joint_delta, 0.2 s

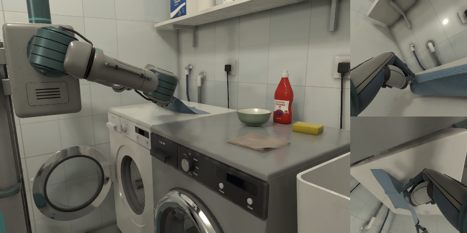R joints 70 4 99 84 18 67 33, 595 228 947, 79 61 -7, -9 1 -100, 0, tips 19 47 120, 30 56 121, 6 49 122, -8 29 64, -17 31 56. L joints 66 87 92 83 -47 22 -36, 629 593 949, 72 9 -69, -61 -39 -69, 0, tips 17 -44 123, 25 -48 119, 6 -48 123, -8 -28 64, -17 -31 57. Torso joints 789. Camera 30 -896 1107, 45 87 -20, 89 -46 -2

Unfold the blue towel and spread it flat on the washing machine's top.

R504496471533481550523500t500524486i490483493m498488493r500500499l500500501 L484539481529414493593500t502469482i494512494m497517490r500500499l500500501
